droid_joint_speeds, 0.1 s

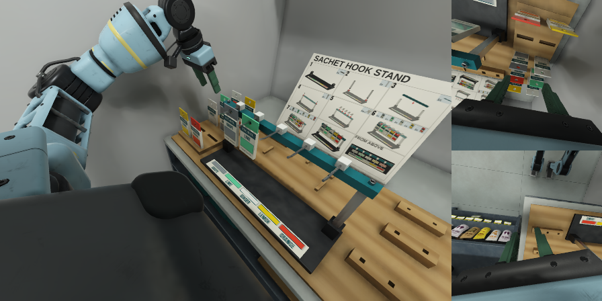R joints 120 38 -61 120 -73 115 -114, 392 -163 1069, 0 0 -100, -34 94 0, 32. L joints 114 82 -58 95 87 -95 12, 490 542 1075, 38 -1 -93, 0 100 -1, 66. Torso joints 387. Base. Head 51 41. Camera 174 65 1297, 47 58 -66, 78 -63 0

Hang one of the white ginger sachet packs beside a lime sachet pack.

[0.00, 0.00, 0.00, 0.00, 0.00, 0.00, 0.00, 0.71, -0.27, -0.09, -0.09, -0.56, -0.09, 0.40, -0.48, 0.40, 0.000, 0.000, 0.000, 0.00, 0.00, 0.00]
